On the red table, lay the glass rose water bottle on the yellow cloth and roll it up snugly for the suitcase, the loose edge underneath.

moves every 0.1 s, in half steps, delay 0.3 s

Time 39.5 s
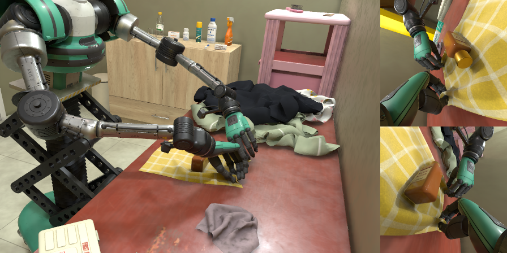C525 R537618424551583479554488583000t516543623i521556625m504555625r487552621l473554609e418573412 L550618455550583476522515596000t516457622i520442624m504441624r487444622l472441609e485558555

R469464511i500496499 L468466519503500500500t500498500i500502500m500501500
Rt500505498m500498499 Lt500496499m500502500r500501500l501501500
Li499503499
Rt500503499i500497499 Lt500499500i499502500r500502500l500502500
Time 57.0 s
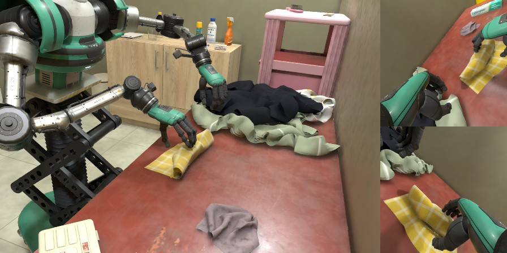C525 R498608456523597491593475473065t515507624i521587626m504586626r488587622l472588609e399584415 L522594504500600500433500574030t515475624i521431625m504431625r487430622l473428609e483542604

R516484493511500526500t500504500i500498500r500502500l500502500
R514486495508500520500t500498500i500499500
R507492499504500510500
hold
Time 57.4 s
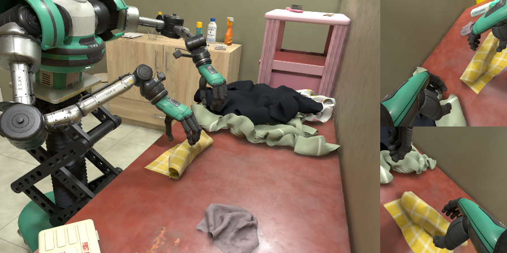C525 R501604454507600497596493472059t515511625i521585626m504584626r488584622l472586610e408583417 L522594504500600500433500574030t515475624i521431625m504431625r487430622l473428609e483542604

hold
R499500499
hold
hold
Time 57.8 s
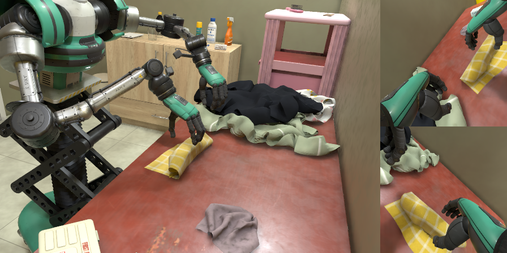C525 R502603454500600500596500472060t515509625i521584626m504584626r488585622l472587610e410582417 L522594504500600500433500574030t515475624i521431625m504431625r487430622l473428609e483542604

R499500499
hold
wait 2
L471510484501492501500t500506501i500494500m500494500r500494500l500494500
L440520469503484503500t500512501i500489500m500488500r500488500l500490500
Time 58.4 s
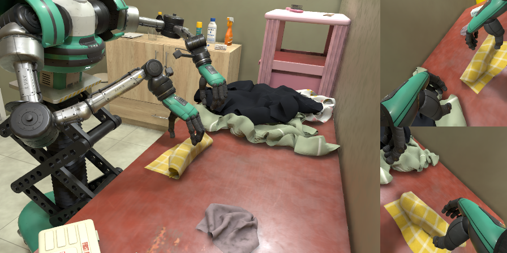C525 R502603454500600500596500472060t515509625i521584626m504584626r488585622l472587610e410582417 L522594504500600500433500574030t515475624i521431625m504431625r487430622l473428609e483542604

L425526459504480504500t500514500i500486500m500486500r500488500l500489500
R501502499t500498500i500502500m500502500r500502500l500502500 L426526460504480504500r500491500l500493500
R504516499501500501500 L427528462503480506500r500495500l500495500
R504532499 L436530465503480506500i500499500l500497500e512520452
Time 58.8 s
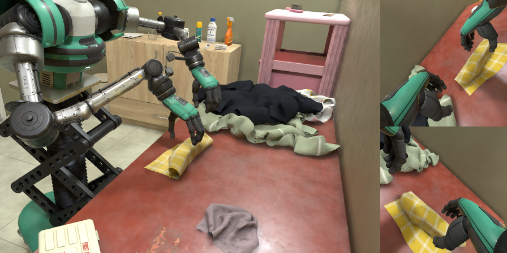C525 R502603454500600500596500472060t515509625i521584626m504584626r488585622l472587610e410582417 L513598499498600501426498567051t515485625i521420626m504420626r487420622l473419610e484544600

R503542497 L453540471503486503500e508520456
R501538499500500500500t500503500i500498500m500497500r500497500l500499500 L472552477501490501500e504526466
R497526500t500508500i500492500m500491500r500492500l500494500 L488562484501494501500e499532476
R497510503501500501500t500512500i500489500m500488500r500488500l500490500 L496564490500496500500e496530482
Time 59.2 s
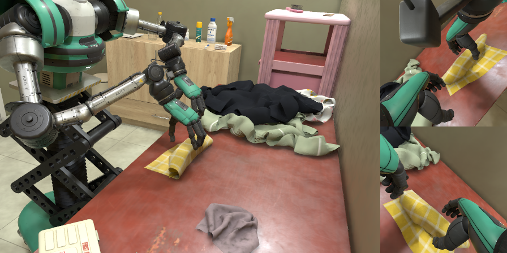C525 R503609453499600500596501472064t515508625i521586626m504586626r487587622l472589609e408583418 L500604491494600502418494557060t515490624i521416625m504416625r487415622l473413609e487549590

R499498501t500511500i500489500m500488500r500488500l500490499 L500550494
Rt500510500i500488500m500487500r500488500l500490499 L500534497500498500500
Rt500510500i500488500m500494500r500489500l500489500 L500520500
Rt500509500i500493500m500494500r500495500l500494500 L499512501
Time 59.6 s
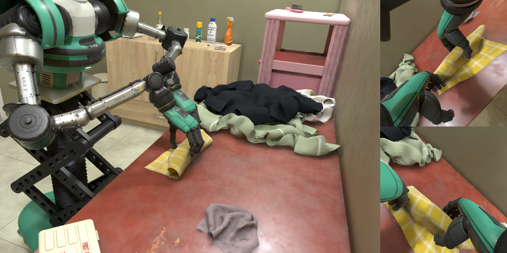C525 R503612454498600501596502472042t515518625i521577626m504575626r487576622l472578609e408584418 L498617489494600503416493554060t515490624i521416625m504416625r487415622l473413609e486555586

Rt500503499i500495499m500496499r500494500l500494500 L490508504500494500500
Rt501511497i500490497m500493498r500493500l500493500 L484508507500488500500
Rt501518496i499487497m501491498r500493500l500493500 L480508508501486501500
Rt501521496m501492498 L477506508503486503500
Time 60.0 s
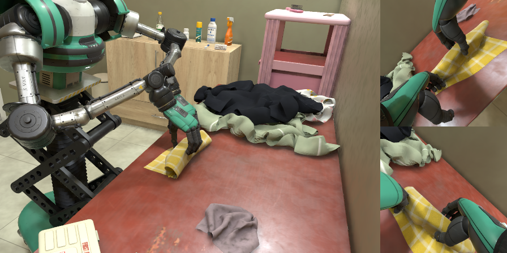C525 R502612454499600501596502472037t515519626i521572627m504570627r487567622l472569609e408584418 L498619489494600502415494552060t515490624i521415625m504415625r487415622l473413609e485556586

Ri499488498 L477506508504486502500
Rr501494498 L479506507504486502500
L486496505i499501500m499502501
Rt499507499i500496499m500498499r500496499l500504500 L494480508i499502500
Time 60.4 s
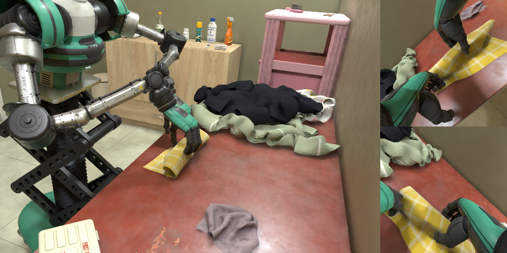C525 R502612454498600501596502472036t516517625i521569626m504567626r487564623l472562609e408584418 L494619490495600502410495543061t515490624i521415625m504414625r487415622l473413609e485558585

Rt500513498i500493498m500496498r500496499l501500500 L508452517500508503500e505468526
Rt500519497i500490498m500495498l500499500 L519428526499518501500
Rt500522496i500489497m500494498r501495498 L538424531497526500500i501500500m501499499
L556436532499528499500
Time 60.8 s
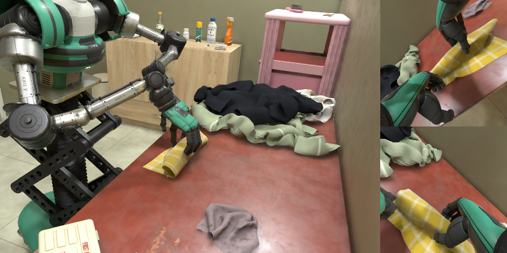C525 R503612454498600501596502472037t516516625i521569626m504566626r487563623l472564609e408584418 L493615492494600502409493542059t515490624i520416625m503416626r487415622l473413609e485556586

L580448531497530497500
Rr500496499 L594458532496530496500
Rr500497499 L600464532496532496500
L594466529497530494500e492470530
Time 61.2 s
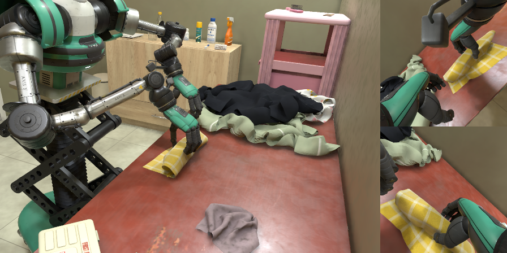C525 R502612454498600501596502472036t516516625i521568626m504566626r488563622l472562609e408584418 L504601498496600502419496559060t515491624i521416625m504415625r487415622l473413609e484547598

L560476520497520494500
L524490508
hold
hold
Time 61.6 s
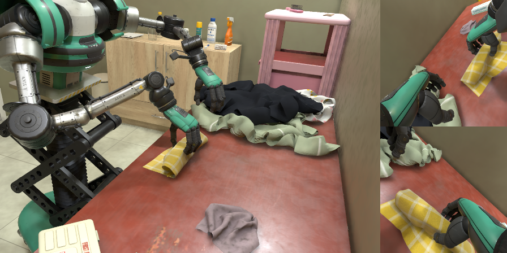C525 R503612454498600501596502472036t516516625i521568626m504566626r487563622l472562609e408584418 L522594504500600500432500574060t515491624i521416625m504415625r487415622l473413609e483542604

hold
hold
L497500500
hold
hold
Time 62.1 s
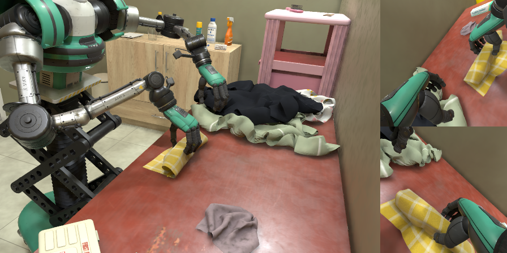C525 R502612454498600501596502472036t516516625i521568626m504566626r487563622l472562609e408584418 L523594504500600500433500574060t515491624i521416625m504415625r487415622l473413609e483542604

hold
hold
hold
hold
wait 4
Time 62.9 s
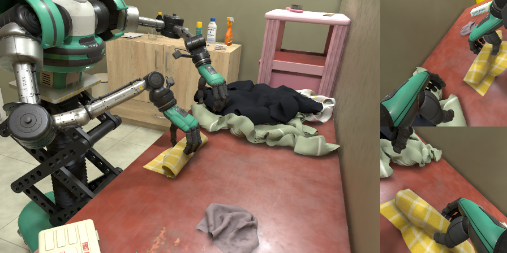C525 R502612454498600501596502472036t516516625i521568626m504566626r487563622l472562609e408584418 L522594504500600500433500574060t515491624i521416625m504415625r487415622l473413609e483542604

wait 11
R497500500493500484500
R497498500487500469500
R497496500484500463500
R501498499482500461500
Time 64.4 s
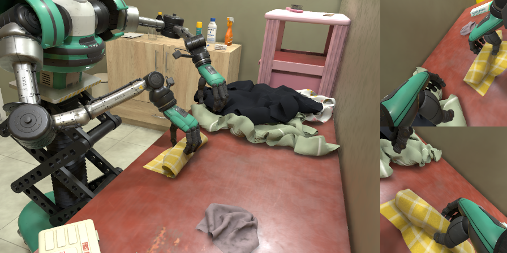C525 R503612454502600499596498472036t516516625i521568626m504566626r487563622l472562609e406584418 L522594504500600500433500574060t515491624i521416625m504415625r487415622l473413609e483542604

R503500500484500460500
R500500500484500460500
R494502503485500461500e458506499
R490504504485500464500i500490498
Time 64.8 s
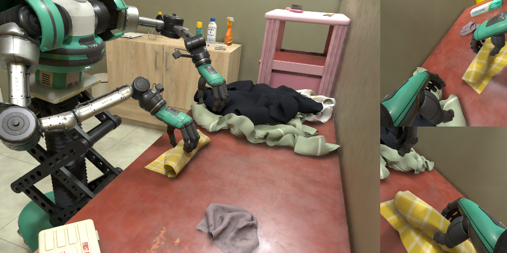C525 R503611453528595487591469474036t516516625i521568626m504566626r487563622l472562609e397586417 L522594504500600500433500574060t515491624i521416625m504415625r487415622l473413609e483542604

R490504504t500517497i500494499m500498499r500500499l500504500
R490504504499498496500t499511498i500499499m500502499r500504499l500508500 L500500500
R490502504507500513500t499501499i500508499m500510499r501510499l500514501
R489498505512500527500t499505499i500502499m500504499r501507500l500509500
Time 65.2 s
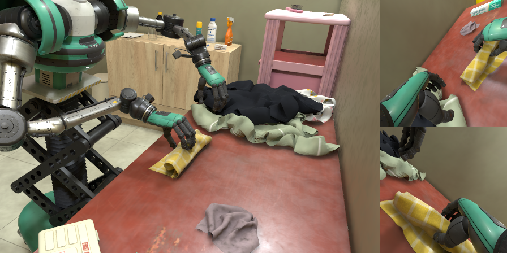C525 R502610454549585479582447478036t516517625i521569626m504567626r487564622l472562609e390587417 L522594504500600500433500574060t515491624i521416625m504415625r487415622l473413609e483542604

R489492505513500534500t499497500i500506500m500508500r500510500l501510500
R486486505513500537500t500498500i500503500m500503500r500505500l500505499
R477484511515498539500t500491500i500509500m500508500r500508500l500509500
R471482514516498537500t500488500i500512500m500511500r500511500l500512500
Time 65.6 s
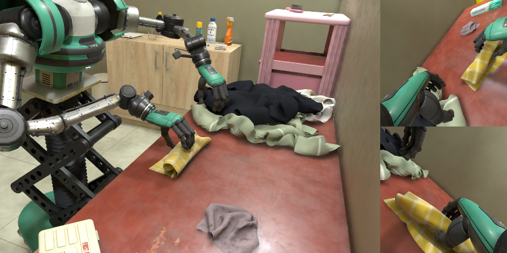C525 R500611455535593485589462475040t515520624i521575625m504574625r488574622l472575610e392586416 L522594504500600500433500574060t515491624i521416625m504415625r487415622l473413609e483542604

R474484511515500536500t500487500i500512500m500512500r500512500l501509500e533492499
R484486507512500533500i500507500
R509484497508500520500i500502500l500503499
R527486488
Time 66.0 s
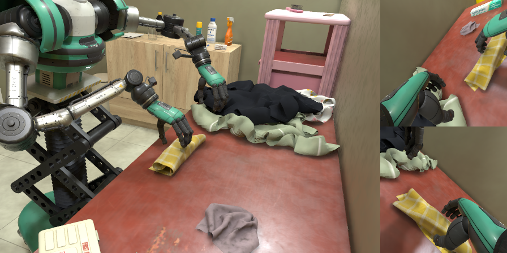C525 R493608457509599496596490472064t515508624i521588625m504586625r488587622l472589609e399585416 L522594504500600500433500574060t515491624i521416625m504415625r487415622l473413609e483542604

R526490489501500501500
hold
R501498499
hold
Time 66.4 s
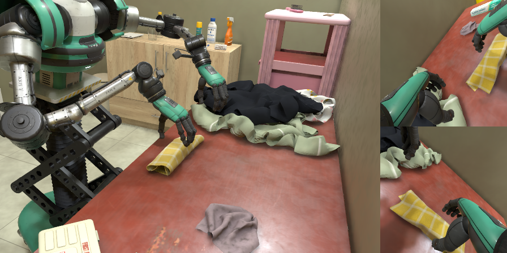C525 R496605456500600500596500472071t515504624i521590625m504590625r488590622l473590609e405584417 L522594504500600500433500574060t515491624i521416625m504415625r487415622l473413609e483542604

hold
hold
R496518501r500501500
R493534504
R494542503
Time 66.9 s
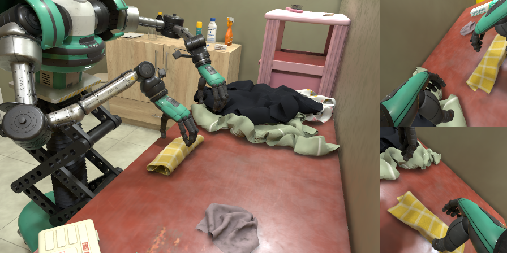C525 R497605456500600500596500472071t515504624i521590625m504590625r488590622l473590609e405584417 L522594504500600500433500574060t515491624i521416625m504415625r487415622l473413609e483542604

R497538500
R499526499
hold
hold
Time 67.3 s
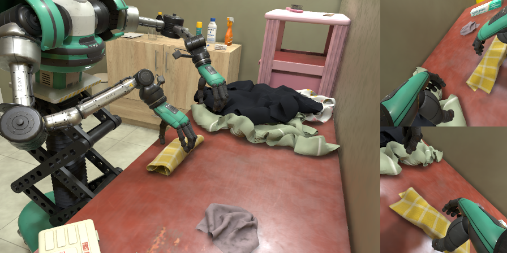C525 R496613456500600500596500472071t515504624i521590625m504590625r488591622l473590609e402585418 L522594504500600500433500574060t515491624i521416625m504415625r487415622l473413609e483542604

R499498501t500504500i500497500m500497500r500497500l500498500
Rt500510500i500491500m500492500r500492500l500492500
R500500500t500502500i500499500m500499500r500493500l500497500
Rt500506500i500497500m500499500r500494500l499497499
Rt500502500i500498500m500498500r500498500l499501499
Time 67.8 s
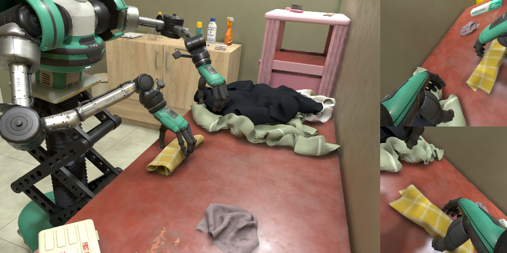C525 R496614456500600500596500472068t515506624i521588625m504588625r488589622l473588610e401586418 L522594504500600500433500574060t515491624i521416625m504415625r487415622l473413609e483542604

Rt500505500i500495500m500495500r500495500l500496500
R500498500t500504500i500495500m500495500
Ri500495500m500495500
Ri500498500m500499500r500497500l500497500
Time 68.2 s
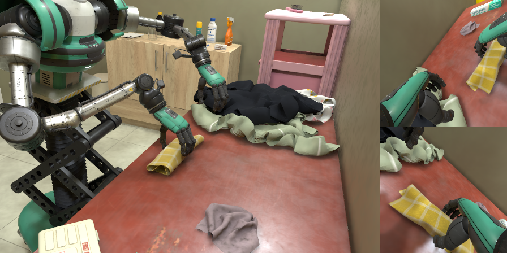C525 R496614456500600500596500472057t515512624i521583625m504584625r488582622l472584609e401586418 L522594504500600500433500574060t515491624i521416625m504415625r487415622l473413609e483542604

Rt500508500i500496500m500498500r500496500l500496500
Rt501514498i500493499m500497499
Rt501515498i500492499m500496499r500497500l500498500
Rt501514498i500491499m500496500r500497500l500498500
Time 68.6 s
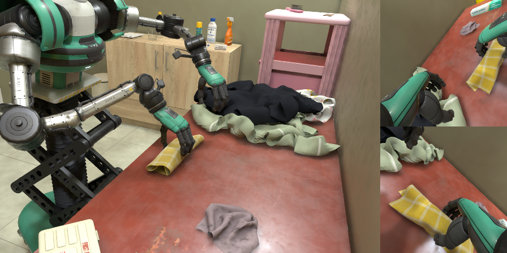C525 R496614456500600500596500472050t515515624i521579625m504580625r488578622l473579609e401586418 L522594504500600500433500574060t515491624i521416625m504415625r487415622l473413609e483542604

Rt501514498l500498500
hold
R500496500t501515498i499490499r500497500l500498500
R500490500m500496499
R499486501500502500500
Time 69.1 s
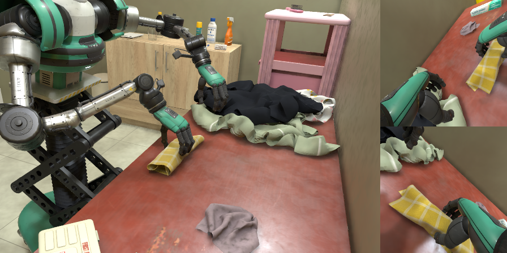C525 R496614456500600500596500472046t515517624i521579625m504577625r488575622l473575609e401586418 L522594504500600500433500574060t515491624i521416625m504415625r487415622l473413609e483542604

R494486503500504500500t500516497r500496499
R490490504500504500500i500489499
R487494507500506500500
R486498505500508500500
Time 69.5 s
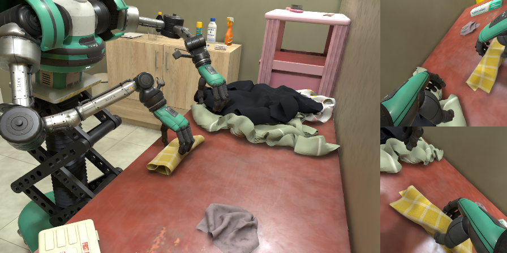C525 R495612456500600500596500471046t516517625i520579626m504577625r487575622l472574609e402586418 L522594504500600500433500574060t515491624i521416625m504415625r487415622l473413609e483542604

R487504507500506500500l500499500
R490508504499504501500
R494508503
R497506500500502500500
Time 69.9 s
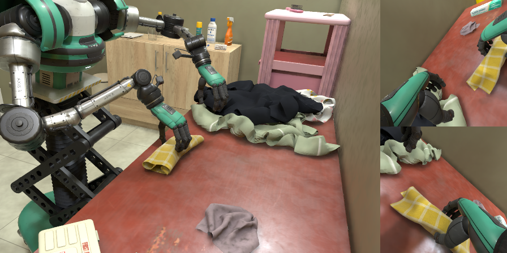C525 R493612457500600500594500467046t516517625i521579626m504577625r487574622l472574609e401586418 L522594504500600500433500574060t515491624i521416625m504415625r487415622l473413609e483542604

R497506500
hold
Rr500497499
R500502500
